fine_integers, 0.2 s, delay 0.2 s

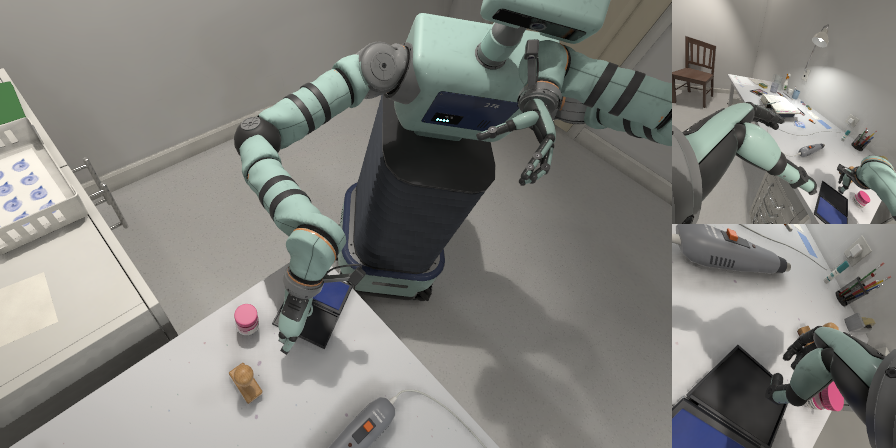R 663 -332 32, -13 5 -99, 93 -35 -14, 13, tips 14 21 91, 15 57 91, 5 36 63. L 444 -41 316, 51 -75 -42, -83 -55 -3, 81, tips 13 10 103, 18 -89 104, 3 -89 105. Camera 909 -334 719, -58 7 -81, -6 99 13
66265,-33249,3192,-24881,-17198,1137,1336,1417,2097,9062,1457,5737,9150,501,3649,6261,44430,-4097,31614,20170,-11049,13078,8060,1274,1032,10332,1781,-8901,10427,342,-8950,10525

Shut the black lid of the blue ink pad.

66205,-33281,2270,-24884,-17194,1133,1387,1419,2057,9082,1457,5771,9161,571,3660,6234,44416,-4100,31620,20158,-11047,13099,8060,1274,1032,10332,1781,-8901,10427,342,-8950,10526
